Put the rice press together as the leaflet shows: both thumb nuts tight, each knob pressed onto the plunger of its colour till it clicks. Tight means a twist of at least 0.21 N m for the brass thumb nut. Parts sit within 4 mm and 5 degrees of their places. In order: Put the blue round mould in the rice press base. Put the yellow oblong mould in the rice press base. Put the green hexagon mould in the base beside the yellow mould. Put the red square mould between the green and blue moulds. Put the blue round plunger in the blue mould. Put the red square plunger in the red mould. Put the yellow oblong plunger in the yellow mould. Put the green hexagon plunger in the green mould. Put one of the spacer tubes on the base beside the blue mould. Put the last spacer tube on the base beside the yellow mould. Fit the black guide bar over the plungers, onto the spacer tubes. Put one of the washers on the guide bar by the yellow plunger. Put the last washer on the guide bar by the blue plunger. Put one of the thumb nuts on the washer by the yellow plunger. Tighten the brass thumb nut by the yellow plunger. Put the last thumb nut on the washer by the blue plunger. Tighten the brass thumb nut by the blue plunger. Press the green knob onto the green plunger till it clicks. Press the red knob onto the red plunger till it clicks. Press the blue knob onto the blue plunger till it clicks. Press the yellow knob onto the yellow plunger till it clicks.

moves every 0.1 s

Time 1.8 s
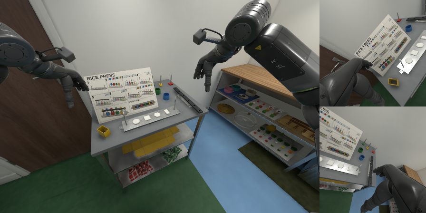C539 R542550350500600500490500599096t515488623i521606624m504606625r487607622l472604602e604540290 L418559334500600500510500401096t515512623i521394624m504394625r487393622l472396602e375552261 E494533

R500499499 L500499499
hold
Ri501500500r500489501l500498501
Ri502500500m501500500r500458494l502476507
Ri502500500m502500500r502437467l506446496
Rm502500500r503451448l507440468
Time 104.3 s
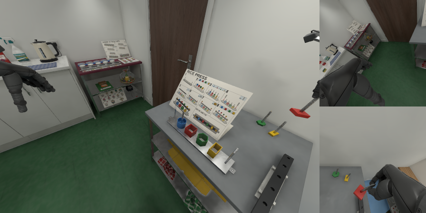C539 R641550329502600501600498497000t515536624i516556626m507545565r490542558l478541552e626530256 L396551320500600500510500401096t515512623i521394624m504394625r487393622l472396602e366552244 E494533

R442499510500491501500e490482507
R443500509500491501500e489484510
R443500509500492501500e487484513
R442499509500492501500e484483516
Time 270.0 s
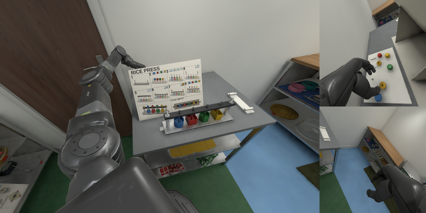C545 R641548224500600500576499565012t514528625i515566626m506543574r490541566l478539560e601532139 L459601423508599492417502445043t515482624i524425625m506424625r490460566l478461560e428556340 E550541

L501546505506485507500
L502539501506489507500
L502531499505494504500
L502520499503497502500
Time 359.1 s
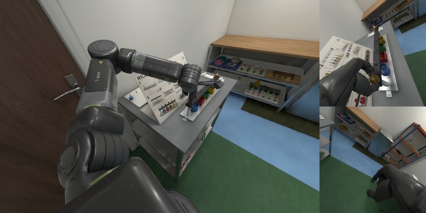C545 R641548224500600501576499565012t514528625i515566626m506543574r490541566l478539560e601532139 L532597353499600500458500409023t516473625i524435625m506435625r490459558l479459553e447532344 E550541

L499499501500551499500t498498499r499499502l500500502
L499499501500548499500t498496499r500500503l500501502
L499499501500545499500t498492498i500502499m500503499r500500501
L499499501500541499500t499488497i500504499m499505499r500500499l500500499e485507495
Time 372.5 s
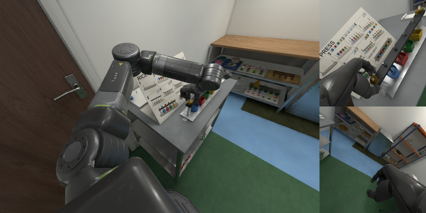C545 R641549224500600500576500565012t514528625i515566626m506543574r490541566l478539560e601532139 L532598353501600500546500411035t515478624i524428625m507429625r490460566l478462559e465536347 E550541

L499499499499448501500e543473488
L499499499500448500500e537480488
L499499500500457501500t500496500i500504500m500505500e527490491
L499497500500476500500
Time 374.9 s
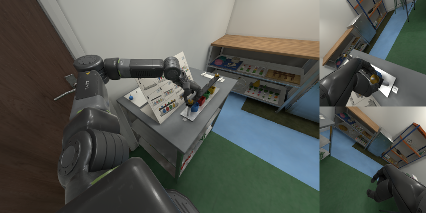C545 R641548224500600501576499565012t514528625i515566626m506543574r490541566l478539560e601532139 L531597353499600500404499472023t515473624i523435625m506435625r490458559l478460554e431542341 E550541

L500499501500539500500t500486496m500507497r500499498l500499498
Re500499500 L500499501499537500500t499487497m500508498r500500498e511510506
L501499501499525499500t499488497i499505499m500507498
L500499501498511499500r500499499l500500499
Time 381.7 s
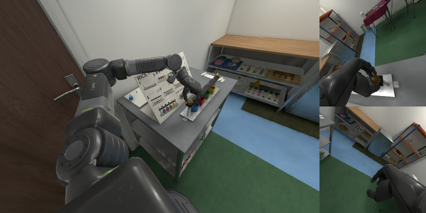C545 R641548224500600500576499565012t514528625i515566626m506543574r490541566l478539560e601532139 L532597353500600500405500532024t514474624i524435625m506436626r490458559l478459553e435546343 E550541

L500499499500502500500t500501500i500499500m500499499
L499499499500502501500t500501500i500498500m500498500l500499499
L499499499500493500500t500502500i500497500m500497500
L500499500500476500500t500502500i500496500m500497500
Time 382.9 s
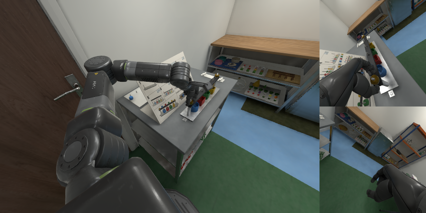C545 R641548224500600500576499565012t514528625i515566626m506543574r490541566l478539560e601532139 L532597353500600499438499422035t515478624i524429625m506428626r491460564l479461557e437544344 E550541

L500499500501445500500r499500502l500500502
L500500500500444501500e557486507
L500500500500444501500r500499501
L500499499500445502500e554484499
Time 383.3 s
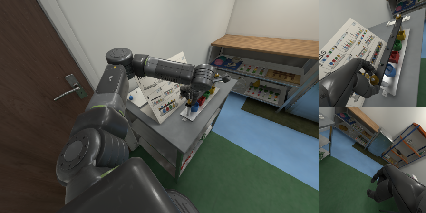C545 R641548224500600500576499565012t514528625i515566626m506543574r490541566l478539560e601532139 L532597353501600500522500403035t515478624i524429625m506428626r490460566l478461559e458540347 E550541

Re500499500 L499500498499445502500e552474493
L499499499500445501500e546469488
L498499500500444501500e541473486
L499498500500445501500t500498500i500502500m500502500e535482487
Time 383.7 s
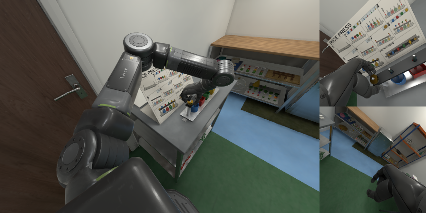C544 R641549224500600500576500565012t514528625i515566626m506543574r490541566l478539560e601532139 L532598353500600500579500439035t515478624i524429625m506428626r490460566l478461559e477529343 E550541

L499498500500462500500t500495500i500505500m500506500e522489491
L499499500500483500500t500495500i500505500
L498499500499494500500t500498500i500501500m500501500
L498500499499498500500t501495499i499503499m500503498r500500499
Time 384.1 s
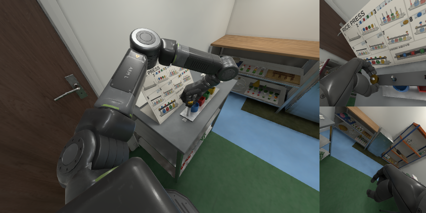C545 R641549224500600501576499565012t514528625i515566626m506543574r490541566l478539560e601532139 L532597353500600500596500472026t515474624i524433625m506432626r490460566l478461559e483527341 E550541

L499499499500498500500t501488496i499506498m500506497r500500497l501500497
L500499500500499500500t501490498i499506499
L499499500500517500500t501488497i499507498m500506498r500500497
L499499500500539499500t502485496i499509498m500508498r500500497l500500498
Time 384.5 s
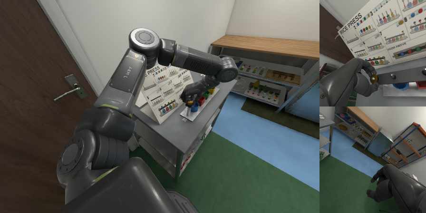C545 R641549224500600501576500565012t514528625i515566626m506543574r490541566l478539560e601532139 L531598353500600500591500458022t515471624i524434625m506434624r490460563l479461556e482527341 E550541

L499499500500552499500l500500498e474489502
L499499501500556500500r500500497l500499498
L500499501500556500500r500500497l501499498
L500499500500555500500l500499498
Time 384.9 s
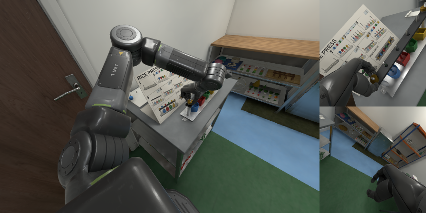C545 R641548224500600501576499565012t514528625i515566626m506543574r490541566l478539560e601532139 L532597353500600500533500406022t515471624i524435625m506435625r491460559l479460554e469524343 E550541

L500499500500555499500t501487496i499507498m500506498r499499498l500499498e447518507
L500499500500555499500t501489497i499505498m500505498r499499498l500499498e442530506
L500499501500555499500t502491498i499505499m500504499
L500499500500555500500i499504499r500499499l500499499
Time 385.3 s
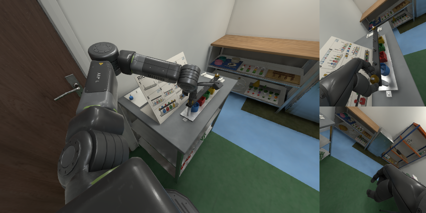C545 R641548224500600500576499565012t514528625i515566626m506543574r490541566l478539560e601532139 L532597353500600499455499411022t515473624i524435625m506436625r490459557l479458552e447534344 E550541

L500498500501552500500t502489497
L500499500500547499500t501490498m500503499r500498499
L500499500500544499500e478508493
L500499500500542499500t500491498m500502499
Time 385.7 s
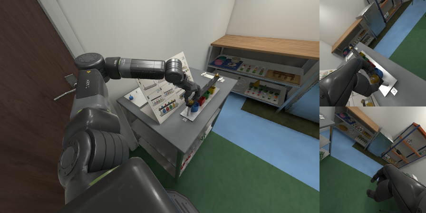C545 R641548224500600501576499565012t514528625i515566626m506543574r490541566l478539560e601532139 L532597353499600500412499452022t516473624i523435625m506436625r490457556l478458551e432540341 E550541

L501499500500540499500t500492498i500503499
L501499500500540500500e502510503
Re500499500 L500499500501541500500t499493498m500501499e509514505
Re500499500 L500499500500541500500t499490497m500502499e514516507
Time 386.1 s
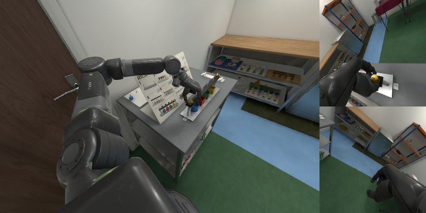C545 R641548224500600500576499565012t514528625i515566626m506543574r490541566l478539560e601532139 L532597353500600500401500515023t516473624i524435625m506435625r490457556l478458551e432544342 E550541

L501498499500529499500t499489497i499504499
L501499499500513499500t499487497i499506499m500504499
Lt499484496i499507499m500505499
hold
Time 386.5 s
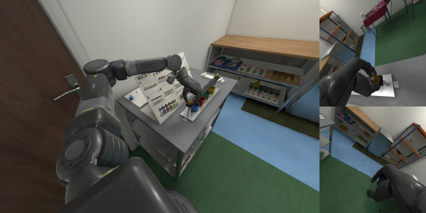C545 R641548224500600500576499565012t514528625i515566626m506543574r490541566l478539560e601532139 L532597353501600500405501532022t516472624i524435625m506436625r490457556l478458551e435547343 E550541

L500499499500500501500t499488497i499505499m500503499
Lt499492498i499503499m500501499
Lt498494499i500502499m500500499
Lt499496499m500501500
L500499499500502501500t500499500i500501500m500501500
Lt500500499i500499500m500500501
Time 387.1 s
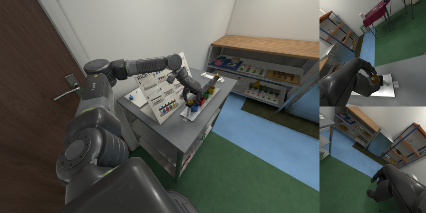C545 R641549224500600500576499565012t514528625i515566626m506543574r490541566l478539560e601532139 L532597353501600500406501534024t516474625i524434625m506436625r490457556l478458551e435547344 E550541

L500500499500502501500t500501500i500498500m500499500
L500500499500496501500t500501500i500498500m500497500
L499499499500479500500t500502500i500497500m500497500
L499499499501464500500t500504500i500495500m500494500r500502502l500501502
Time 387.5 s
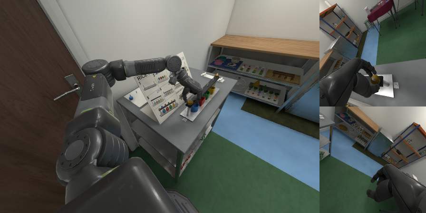C545 R641549224500600500576500565012t514528625i515566626m506543574r490541566l478539560e601532139 L532598353500600500401500515030t516476624i524431625m506433625r490457556l478458551e434547343 E550541

L499499499501458500500r500503504l500501503
L500498499500458500500t500501500r500502506l501502505
L500499499500458500500l500501503
L500499500500457500500
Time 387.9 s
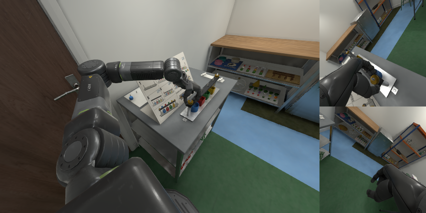C545 R641549224500600500576499565012t514528625i515566626m506543574r490541566l478539560e601532139 L532597353499600500410499457035t516478624i524428625m506429625r490460562l478460556e431546342 E550541

L500499500500455499500r500500502l500500502
L500499500500452499500r500500502
L500500500500448500500r500500502
L500500500500446501500r500500502l500500501
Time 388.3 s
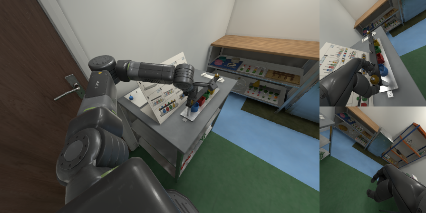C545 R641549224500600500576499565012t514528625i515566626m506543574r490541566l478539560e601532139 L532597353501600499460500408035t516478624i524428625m506429625r490460564l478460558e441544345 E550541

L500500500500446501500r500500502e554489508
L500499500500446501500
L500499499500445501500l501501501e553488501
L499500498499446501500e552477495
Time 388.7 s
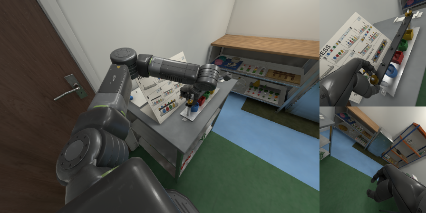C545 R641548224500600500576500565012t514528625i515566626m506543574r490541566l478539560e601532139 L532597353501600500535499406035t516478624i524428625m506429625r490460566l478460559e461540347 E550541

Re500499500 L499499499499445502500e549467489
L499498500500445501500e543468486
L498499500500446501500t499498500i500502500m500501500e538477486
L499498500500463501500t499495500i500505500m500505500
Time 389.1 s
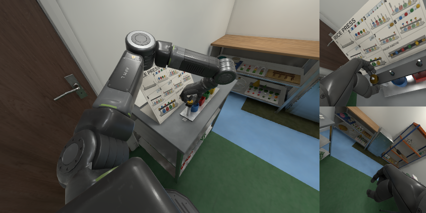C545 R641549224500600501576500565012t514528625i515566626m506543574r490541566l478539560e601532139 L532598353500600500586500450034t515478624i524428625m506429625r490460566l479461559e479528343 E550541

L499498500500482500500i500505500e511496496
L498499500500495500500t500498500i500502500m500502500
L498499500500498500500t501494498i499502499m500502498r500500499
L499500499499498500500t502484495i499507498m500507497r500500497l500500498
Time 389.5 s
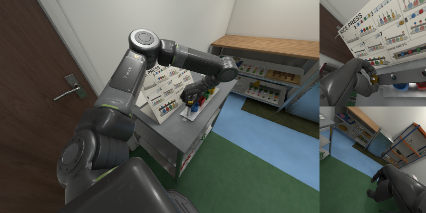C545 R641548224500600501576499565012t514528625i515566626m506543574r490541566l478539560e601532139 L532597353500600500594500466024t515472624i524433625m506433624r490460566l479461559e482527342 E550541

Lt502478493i498511497m500511496
L499499500500516500500t502478493i498512497m500511497r500500497l501500497
L499499500500537499500t502478493i498513497r500500497
L499499500500549499500t502479493i499512497r500500497l501499498e474492503
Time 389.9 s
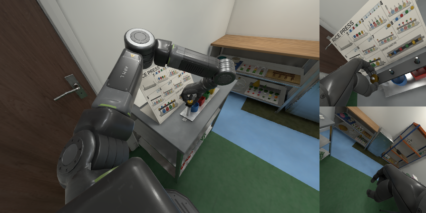C545 R641549224500600501576500565012t514528625i515566626m506543574r490541566l478539560e601532139 L531597353500600500583500445021t515470623i523434625m506434624r490460562l479461556e479527342 E550541

L499499501500553500500t502480494r500500497l500500498
L499499501500553500500t502481494i499510497m500509497r500500497l500500498e463495503
L499500501500552500500t502483495i499508498m500507498l500500498
L500499500500553500500t502486496i499506498m500505498r500499498l500499498e449516506
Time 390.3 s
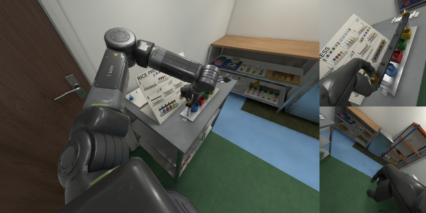C544 R641549224500600501576499565012t514528625i515566626m506543574r490541566l478539560e601532139 L532598353499600500512500401022t515471624i524435625m506435625r490460559l479460553e464525344 E550541

L500499500500554499500t502490497i499504499m500504499r500499498l500499498
L500500500500553499500t501492498i499504499m500503499e443529501
L500499500500553500500i499503499r499499499l500499499
L500499500500551500500t501490498i499504499
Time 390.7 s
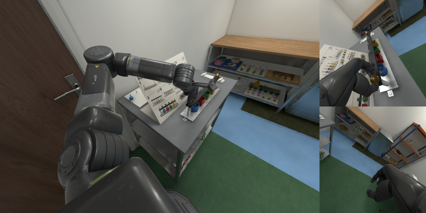C545 R641548224500600501576499565012t514528625i515566626m506543574r490541566l478539560e602532139 L532598353499600500440499420023t515472624i523434625m506434625r490459557l478459551e442536344 E550541

L500499500500548499500t502489497r500498499
L500499500500545499500t502487497i499505499m500504499
L500499500500542499500t501486497i500506499m500505499
L501499500500541499500t501486496i500507498m500505498
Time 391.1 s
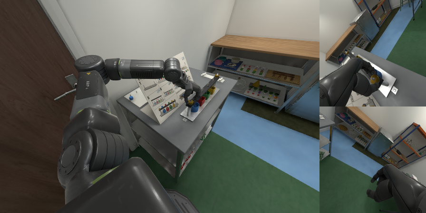C545 R641548224500600501576499565012t514528625i515566626m506543574r490541566l478539560e602532139 L532598353500600500406499465022t516472624i523434625m506435625r490457556l478458551e431542341 E550541

L501499500500540500500t500487497
L501499500501541500500t500490498i499505499m500503499e509508505
Re499499499 L501499500500536499500t500492498i499503500m500502500e512512505
L501499500500522499500t499492498m500501500
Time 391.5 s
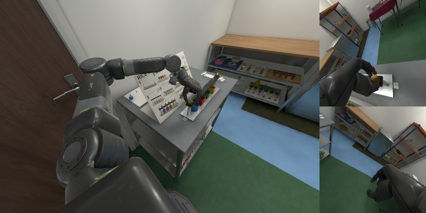C545 R641548224500600501576499565012t514528625i515566626m506543574r490541566l478539560e601532139 L532597353500600500403501523023t517473625i524435626m506435625r490457556l478458551e433545343 E550541

L500499499500508500500t499494498i499502499m500500499
Lt498495499i500501499m500499500r499500501l500500501
Lt498496499r500501503l501501502
Lt498494499i500502500m500501500r500501502
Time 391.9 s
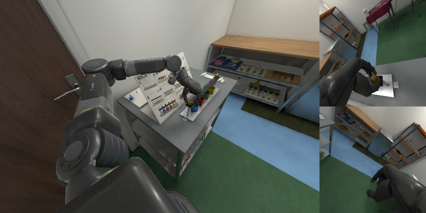C545 R641549224500600500576499565012t514528625i515566626m506543574r490541566l478539560e601532139 L532597353501600500403501526024t516473624i524434625m506434625r490458558l479459553e434546343 E550541

Lt499497499i500501500m500501500r501500500l500500501
L500500500500502500500t500499500i500499500m500500499r500500498l500500499
Lt500501500m500499500
L500500499500502501500t500501500i500498500m500498500r500499499l500499499
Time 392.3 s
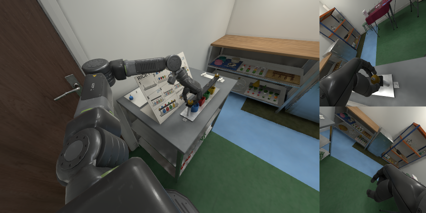C545 R641549224500600500576499565012t514528625i515566626m506543574r490541566l478539560e601532139 L532597353501600500404501528026t516474625i524433625m506434624r490458557l478459552e435546343 E550541

L500500499500490501500t500502500i500497500m500497500l500499499
L499500499500473501500t500503500i500496500m500496500
L499499499500462500500t500503500
L499498499501459499500r500501501l500501501
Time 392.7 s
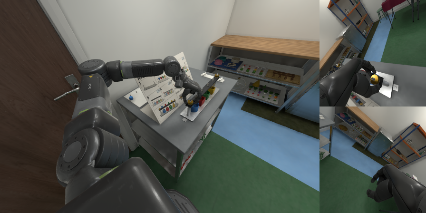C545 R641549224500600500576499565012t514528625i515566626m506543574r490541566l478539560e601532139 L532598353500600500401500489033t516478625i524429625m506430625r491457557l478458551e431546342 E550541

L500499499500458500500t499501500i500499500m500499500r500502503l500500503
L500499500500457500500m500499501r500503504l500501504
L500499500500456500500r499501506
L500499500500453500500m500499500l501502504
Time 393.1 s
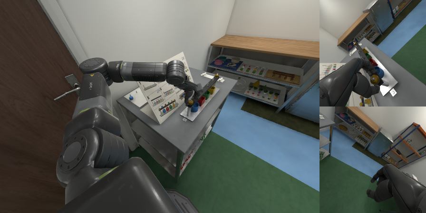C545 R641549224500600500576499565012t514528625i515566626m506543574r490541566l478539560e601532139 L532598353500600500425500434035t515478625i524429625m506429626r490460562l478460555e433545343 E550541

L500499500500450500500r500500502
L500499500501448500500r500500502l501501503
L500500500500448501500r500500502l500500502e552486508
L500500500500448501500r500500502
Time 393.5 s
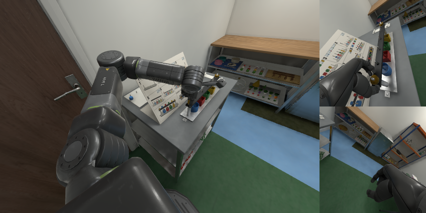C545 R641549224500600500576499565012t514528625i515566626m506543574r490541566l478539560e601532139 L532598353501600500490500401035t515478625i524428625m506428625r490460565l479461559e450541346 E550541

L500499500500448501500e551488502
L499500499500448501500e551487498
Re500500500 L499499499500448501500e547476492
L499499499499448501500e544472488
